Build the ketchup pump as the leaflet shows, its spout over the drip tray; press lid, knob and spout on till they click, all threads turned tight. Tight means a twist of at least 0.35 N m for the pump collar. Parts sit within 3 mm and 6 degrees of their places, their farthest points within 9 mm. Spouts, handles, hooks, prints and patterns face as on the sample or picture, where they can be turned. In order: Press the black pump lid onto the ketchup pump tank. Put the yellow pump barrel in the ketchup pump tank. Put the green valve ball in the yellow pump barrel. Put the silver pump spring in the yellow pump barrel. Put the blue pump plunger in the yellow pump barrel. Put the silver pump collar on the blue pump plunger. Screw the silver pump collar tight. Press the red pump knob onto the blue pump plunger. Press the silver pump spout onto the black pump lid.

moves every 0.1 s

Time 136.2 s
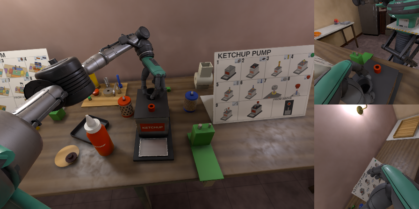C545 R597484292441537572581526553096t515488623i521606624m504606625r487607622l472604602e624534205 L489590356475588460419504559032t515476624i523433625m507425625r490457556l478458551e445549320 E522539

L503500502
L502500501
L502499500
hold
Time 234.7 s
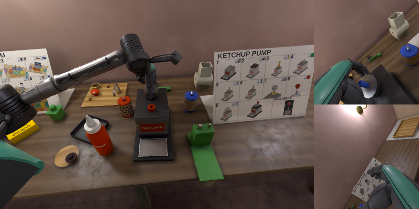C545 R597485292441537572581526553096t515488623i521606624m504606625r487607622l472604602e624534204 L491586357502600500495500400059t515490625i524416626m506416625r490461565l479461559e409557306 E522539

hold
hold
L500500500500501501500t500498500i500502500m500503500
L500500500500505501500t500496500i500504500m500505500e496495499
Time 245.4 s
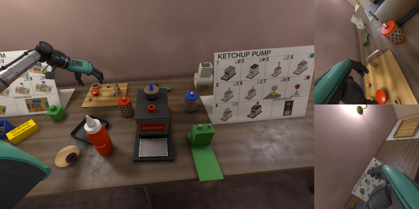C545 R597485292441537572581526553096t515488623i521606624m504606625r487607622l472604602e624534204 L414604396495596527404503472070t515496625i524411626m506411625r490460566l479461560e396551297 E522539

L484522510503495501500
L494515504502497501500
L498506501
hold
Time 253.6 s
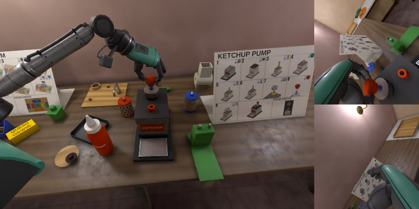C545 R597485292441537572581526553096t515488623i521606624m504606625r487607622l472604602e624534204 L492574357505596527400504502033t512481624i524433625m505433625r490457555l478458551e400551302 E522539

hold
hold
L499502501499500500500t503477495i499511497m500510496
L499501501t501500500i500501500m500501500
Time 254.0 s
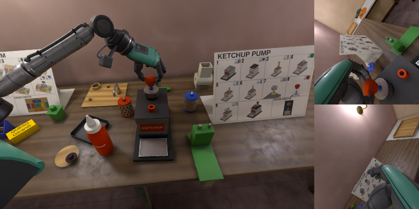C545 R597485292441537572581526553096t515488623i521606624m504606625r487607622l472604602e624534204 L492574357505596526400504502034t512482624i524433625m505433625r490457555l478458551e400551302 E522539

Lt500501500i500499500m500499500
L500501500t500501500i499498500m500499500
L500500500t500501500i500498500m500498500
L500499500t500502500i500497500m500497500
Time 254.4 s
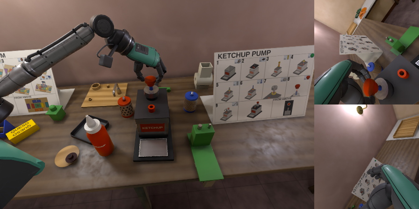C545 R597485292441537572581526553096t515488623i521606624m504606625r487607622l472604602e624534204 L492574357505597526400504502039t512485624i524430625m505431625r490457555l478458551e401551302 E522539

Lt501505500i500492500m500490500r500501504l501502502
R500500500 Lt502508500i500487500m500486500l500501503
Li500487500m501487500r500502507l501502506
Lt502504500r500501503l500501504
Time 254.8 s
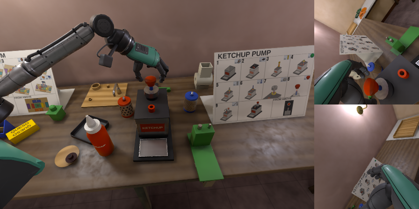C545 R597485292441537572581526553096t515488623i521606624m504606625r487607622l472604602e624534204 L492574357505597526400504502060t514492624i524417625m506417625r490459561l478460555e401551302 E522539

Lt501501500r500500502
L499498500t501494500i500504500m500503500r500501504l501501503
L499492498t500493500i500505500m500505500
L497485497t500494500i500505500
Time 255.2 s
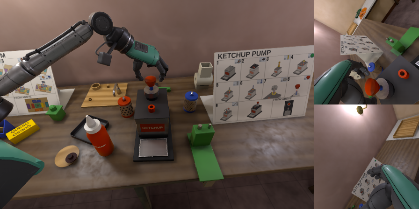C545 R597485292441537572581526553096t515488623i521606624m504606625r487607622l472604602e624534204 L492572356504597526400504502053t515487624i524419625m506419625r490460565l479461559e401551302 E522539

L489481505t500499500i500501500m500500501l500500501
L479483515t501491500i499504500m500504500r500500499l500499500
L470495526501500500500t500499500i500502500m500502500r500500501
L464509533t500494499i500504500m500504499r500499500
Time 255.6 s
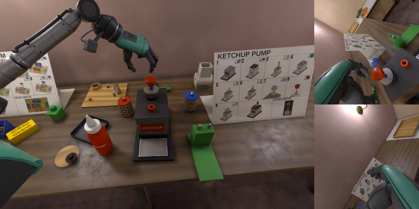C545 R597485292441537572581526553096t515488623i521606624m504606625r487607622l472604602e624534204 L482568365504596527400504502046t515482624i523422625m506422625r490460566l479461559e399549301 E522539

L462518535501500501500t500503500i500499500m500501500r500500501l500500501
L463520534t500502500i500499500m500499500
L464522534501500500500m500499500
L465524533501500500500
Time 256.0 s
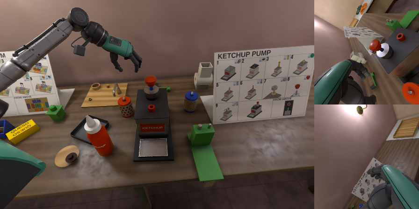C545 R597485292441537572581526553096t515488623i521606624m504606625r487607622l472604602e624534204 L466577380504596528400504502048t515484624i524422625m506422625r490460566l479461560e399550300 E522539

L465525533e507503505
L465525533502500501500
L466526532
L468529531
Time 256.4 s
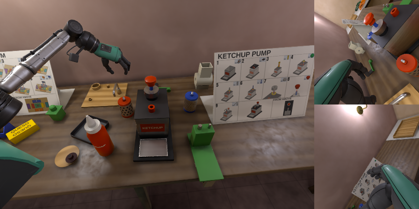C545 R597485292441537572581526553096t515488623i521606624m504606625r487607622l472604602e624534204 L452588394504596529400503502048t515484624i524422625m506422625r490460566l479461560e404552304 E522539

L471532528501499500500
L475534524
L484529515502500501500
L493521507
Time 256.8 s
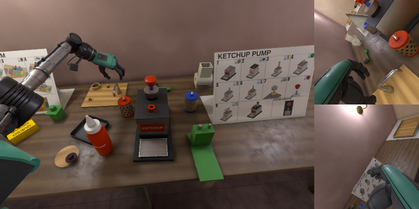C545 R597485292441537572581526553096t515488623i521606624m504606625r487607622l472604602e624534204 L443601402504595530400503502048t515484624i524422625m506422625r490460566l479461560e413555309 E522539

L497510502
hold
hold
L500500500
L500502500t500497500i500503500m500502500
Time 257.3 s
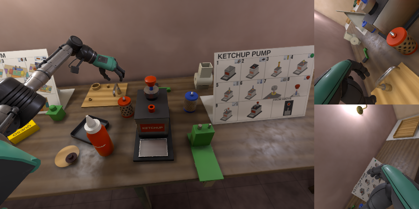C545 R597485292441537572581526553096t515488623i521606624m504606625r487607622l472604602e624534204 L442602403503595531400503502048t515484624i524422625m506422625r490460566l479461560e414555310 E522539

L500508500500499500500t500495500i500505500m500504500
L500516500m500504500
L500524500t500496500i500505500m500504500
L500528500t500496500i500505500m500504500
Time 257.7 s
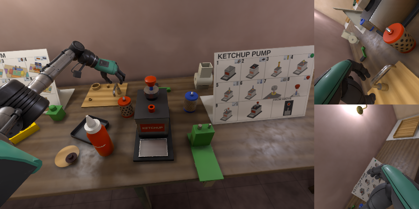C545 R597485292441537572581526553096t515488623i521606624m504606625r487607622l472604602e624534204 L442609403503595531400503501038t515480624i524427625m506426625r490460566l479461560e415557310 E522539

L500526501i500505500m500504500
L500521500t500496500i500505500m500504500
L500514500t500496500i500505500m500504500
L500508500t500496500i500505500m500504500
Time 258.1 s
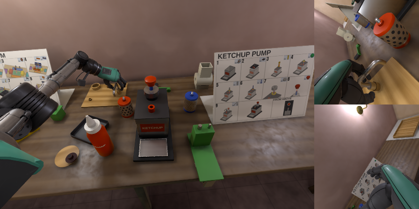C545 R597485292441537572581526553096t515488623i521606624m504606625r487607622l472604602e624534204 L442618403503595531400503501028t515475624i524433625m506431625r490460566l479461560e419560310 E522539

L500503500t500496500i500505500m500504500
Lt500496500i500505500m500504500
Lt500496500i500505500m500504500
Lt499496500i500505500m500504500
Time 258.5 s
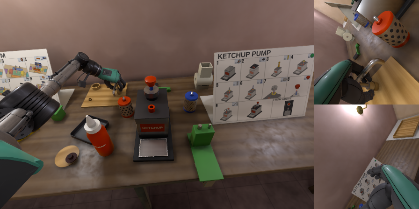C545 R597485292441537572581526553096t515488623i521606624m504606625r487607622l472604602e624534204 L442619403503595531400503501019t516471624i524439626m506436625r490460566l479461560e420560311 E522539

Lt499496500i500500499m500504500
Lt499500500i500499500m500504501
Lm500504501
Lt501496499i500503500m500501499r500500499l500500499
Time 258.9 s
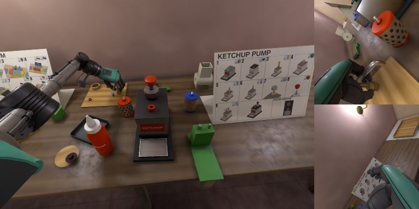C545 R597485292441537572581526553096t515488623i521606624m504606625r487607622l472604602e624534204 L442619403503595531400503501016t515470625i524438626m506439626r490460566l479461560e419560311 E522539

Lt501493498i499504499r500500497l500500497
hold
L500498500m500502499r500500497
L501496500t500496499i500504499r500499498l501499498
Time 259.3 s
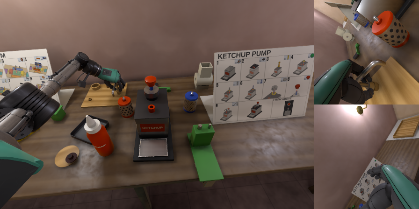C545 R597485292441537572581526553096t515488623i521606624m504606625r487607622l472604602e624534204 L442619403503595531400503501014t515468624i524439626m506438625r490460563l478461557e419560311 E522539

L501493500m500503499r500499498
L500492500
L500494500
hold
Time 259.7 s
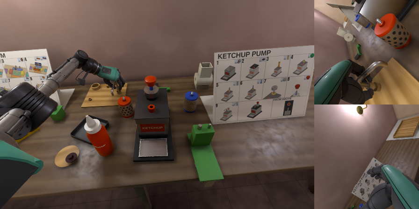C545 R597485292441537572581526553096t515488623i521606624m504606625r487607622l472604602e624534204 L442616403503595531400503501014t515469624i524440626m506439625r490459562l479460556e418560310 E522539

Lt501494499i499503499r499499499l500500499
hold
Lt501493499i499504499m500503499
L500495500t501486496i499507498m500506497r500500499
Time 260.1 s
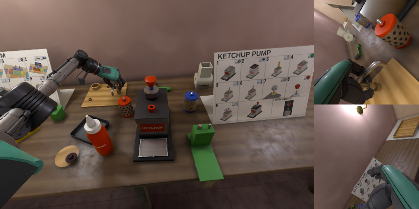C545 R597485292441537572581526553096t515488623i521606624m504606625r487607622l472604602e624534204 L442616403503595531400503501014t515468624i524440626m506439625r490459561l479459555e418559310 E522539

L500489500t502478492i498511496m499510495r500500498l500500498
L500484500t503476491i497512496m499511495r500499497
L501481499t503476491i497513495m499511495l500499498
L504471494499500500500t503476491r500499498l500499498e484491495
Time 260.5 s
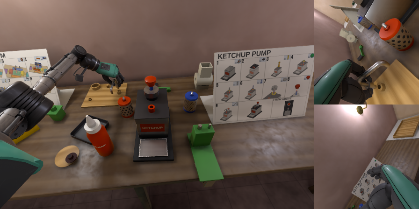C545 R597485292441537572581526553096t515488623i521606624m504606625r487607622l472604602e624534204 L443610403503595531400503501011t515467624i523441626m506440624r490458558l478459553e416558310 E522539

L508461489m500511495r500499498
L514457481498500500500t503474490i498514495m500512495
L520458474t503473489i498515494
L524461469498500500500m499513494
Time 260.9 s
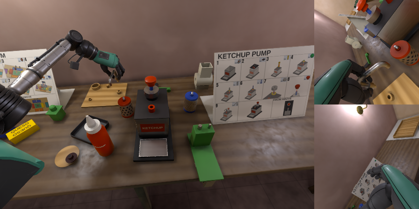C545 R597485292441537572581526553096t515488623i521606624m504606625r487607622l472604602e624534204 L448594395503596529400502501011t515467624i525441625m506440625r490457556l478458551e406554305 E522539

L526464466t504473489
L527466464498501499500i496513495
L528469463497501499500
L529471462
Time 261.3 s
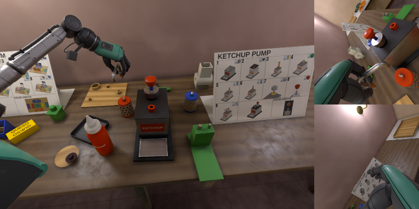C545 R597485292441537572581526553096t515488623i521606624m504606625r487607622l472604602e624534204 L460580380503596527400503502011t514466624i524441625m506440625r490457556l478458551e397550299 E522539

L530472462498500499500e489487492
L530474461498500499500
L530475460498500500500
L531479459498501500500
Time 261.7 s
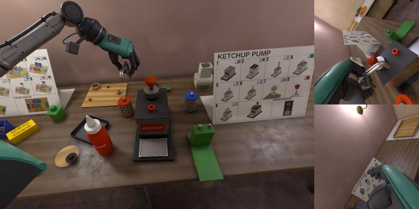C545 R597485292441537572581526553096t515488623i521606624m504606625r487607622l472604602e624534204 L473569363503597524400503502011t514466624i524441625m506440625r490457556l478458551e393546296 E522539

L532482459498501500500
L533491459497500499500
L532502459497500499500
L526520466497500500500
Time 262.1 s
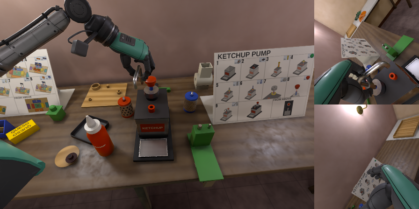C545 R597485292441537572581526553096t515488623i521606624m504606625r487607622l472604602e624534204 L486565345503598521400503502011t514466624i524441625m506440625r490457556l478458551e394545296 E522539

L518534476497500500500
L510534487
L504525495499501499500
L501513498
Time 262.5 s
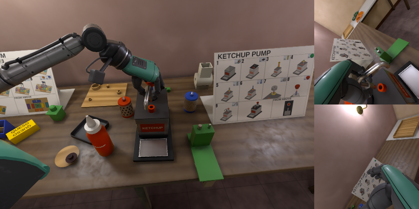C545 R597485292441537572581526553096t515488623i521606624m504606625r487607622l472604602e624534204 L491578338504598519400503502011t514466624i524441625m506440625r490457556l478458551e393548295 E522539

hold
hold
hold
hold
L499501500499498500500
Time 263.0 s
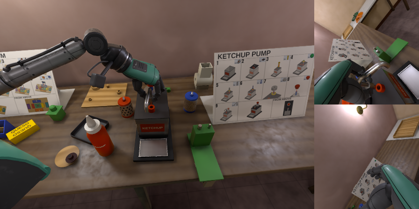C545 R597485292441537572581526553096t515488623i521606624m504606625r487607622l472604602e624534204 L491579338504598518400504502011t514466624i524441625m506440625r490457556l478458551e393548294 E522539

L500502500498496500500
L500503500498494501500
L500504499498493501500
L500504499498494500500t505473489i497515494l500500499
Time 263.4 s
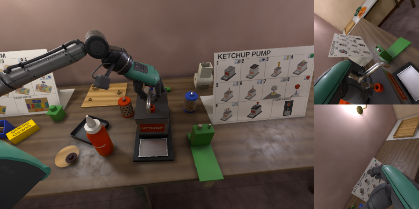C545 R597485292441537572581526553096t515488623i521606624m504606625r487607622l472604602e624534204 L491581337502599515400503493011t514466624i524441625m506440625r490457556l478458551e393548294 E522539

L500505499498495500500
L500505500
L500505500
L500504500
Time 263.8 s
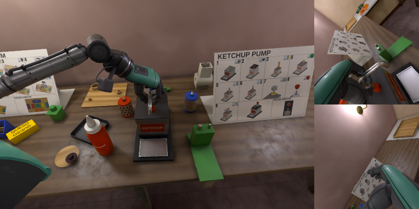C545 R597485292441537572581526553096t515488623i521606624m504606625r487607622l472604602e624534204 L491583337501599514401503490011t514466624i524441625m506440625r490457556l478458551e392548294 E522539

L500504500
L500505500
L500505500
L500505500
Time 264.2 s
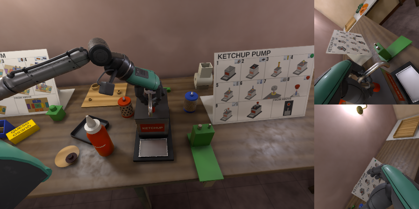C545 R597485292441537572581526553096t515488623i521606624m504606625r487607622l472604602e624534204 L491585337501599514401503490011t515466624i524441625m506440625r490457556l478458551e392549294 E522539

L500505500
L500504499
L500502499
hold
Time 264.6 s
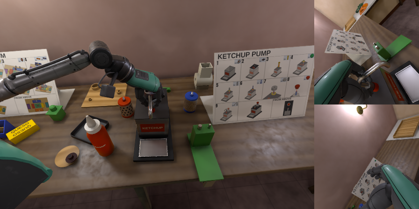C545 R597485292441537572581526553096t515488623i521606624m504606625r487607622l472604602e624534204 L491586337501599514401503490011t514467624i524441625m506440624r490457556l478458551e392549293 E522539

L500501500
hold
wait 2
L500503500
L500505500
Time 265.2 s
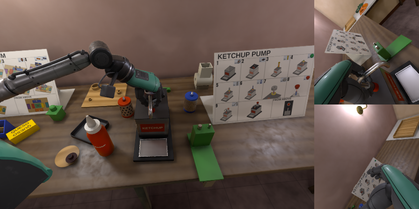C545 R597485292441537572581526553096t515488623i521606624m504606625r487607622l472604602e624534204 L492586337501599514401503490011t514467624i524442625m506440624r490457556l478458551e392549293 E522539

L500508500
L500510500
L499512500
L499514500
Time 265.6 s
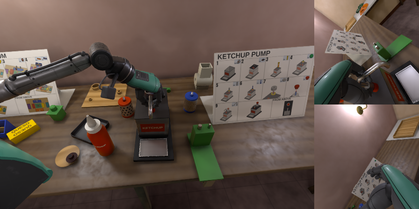C545 R597485292441536572581526553096t515488623i521606624m504606625r487607622l472604602e624534204 L492587338502599515401504490010t514466624i524442625m506440624r490457556l478458551e392549294 E522539

L499515500
L500500501500500500500t504473488i497513495m500512495
L500500501499500501500
L500502501
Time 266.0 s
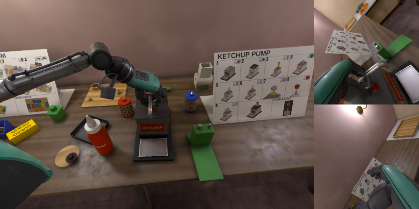C545 R597485292441537572581526553096t515488623i521606624m504606625r487607622l472604602e624534204 L492587337502599515401503490011t514467624i523442625m506440624r490457556l478458551e392549293 E522539

hold
hold
hold
L499501500499500500500t503478492i499511496m500510496
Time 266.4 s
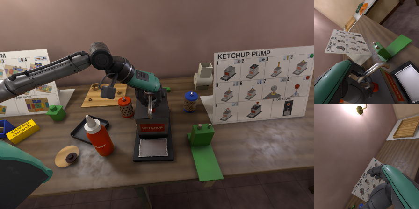C545 R597485292441537572581526553096t515488623i521606624m504606625r487607622l472604602e624534204 L492587338502599515401503490011t514467624i523442625m506440624r490457556l478458551e392549293 E522539

Lt501491498i499504499m500504499
L500500500t500501500i500499500m500499500
Lt500501500
L499499500t500501500i500498500m500498500
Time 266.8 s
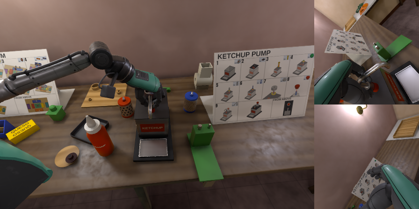C545 R597485292441537572581526553096t515488623i521606624m504606625r487607622l472604602e624534204 L492587337501599514401503490014t514469624i524440626m506439625r490457556l478458551e392549293 E522539

L499497500t500502500i499498500m500498500
L500491500t500505500i499494500m500495500r500500501l500500501
L500484500t501510500i500487499m500488500r500501502l501501503
L500476500t501511500i500486499m500487500r500502506l501503504
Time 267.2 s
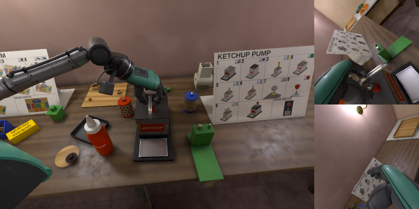C545 R597485292441537572581526553096t515488623i521606624m504606625r487607622l472604602e624534204 L491583337501599514401503490026t514473624i523433625m506432625r490457557l478459552e392549294 E522539

L500471500i501491500m500492500r500501504l500501504
L500467500r500503504l500501503
L497467500r500502503
L488465501r500501503l501500502
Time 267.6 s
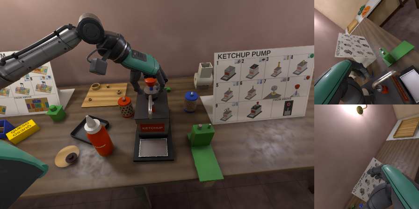C545 R597485292441537572581526553096t515488623i521606624m504606625r487607622l472604602e624534204 L491570337501599514401503490042t515481624i524424625m506424625r490461563l478461556e394547296 E522539

L478464501r500500502
L470464501r500500502l501500502
L468467501r500500502l500500502
L474476501r500499501
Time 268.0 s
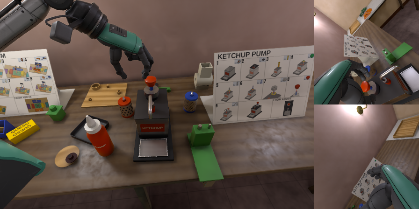C545 R597485292441537572581526553096t515488623i521606624m504606625r487607622l472604602e624534204 L480555338501599515401503490042t515482624i524424625m506424625r490461565l479461558e389540292 E522539

L483485501
L492493501
Ll501500501
L500500500
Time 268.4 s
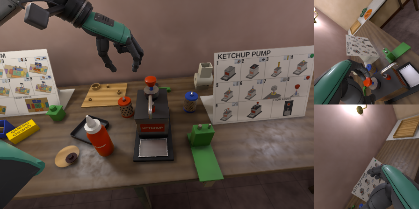C545 R597485292441537572581526553096t515488623i521606624m504606625r487607622l472604602e624534204 L475551339501599514401503490042t515482624i524424625m506424625r490460566l478461559e387538289 E522539

hold
hold
hold
hold
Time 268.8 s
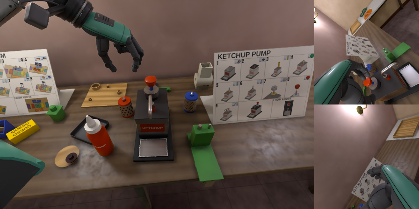C545 R597485292441537572581526553096t515488623i521606624m504606625r487607622l472604602e624534204 L475551339501599514401503490042t515482624i524424625m506424625r490460566l479461560e388538289 E522539

hold
hold
hold
hold
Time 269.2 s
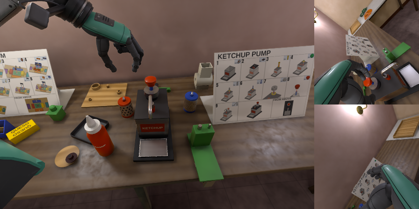C545 R597485292441537572581526553096t515488623i521606624m504606625r487607622l472604602e624534204 L475551339501599514401503490042t515482624i524424625m506424625r490460566l479461560e387538289 E522539

done
